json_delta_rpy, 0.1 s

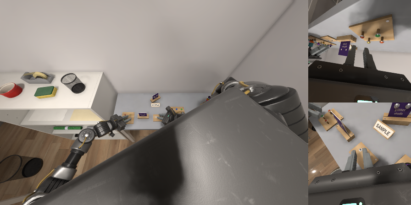R 348 -221 53, 65 37 -66, 50 -87 0, 18. L 452 -8 63, 24 -74 -62, 95 31 0, 22. Base. Head -30 60. Camera 107 -34 789, 43 -25 -87, -50 -87 0

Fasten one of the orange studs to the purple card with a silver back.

{"right": {"position": {"x": 4.7, "y": 2.4, "z": -5.3}}, "left": {"position": {"x": 0.3, "y": -0.1, "z": -4.7}}}
